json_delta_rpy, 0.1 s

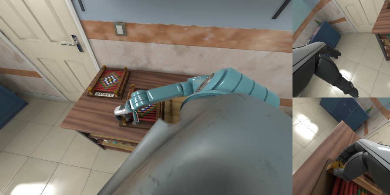R 366 -192 875, -1 0 -100, 90 43 -1, 19, tips 15 31 124, 24 65 125, 6 65 125. L 367 336 1105, 0 0 -100, -100 0 0, 96, tips 15 12 123, 21 -106 124, 4 -106 125. Base. Head -52 51. Camera 96 -60 1415, 39 -49 -78, -78 -62 0

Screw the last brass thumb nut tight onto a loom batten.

{"right": {"rotation": {"roll": -0.1, "pitch": -0.1, "yaw": -6.9}, "grip": 0.04}}
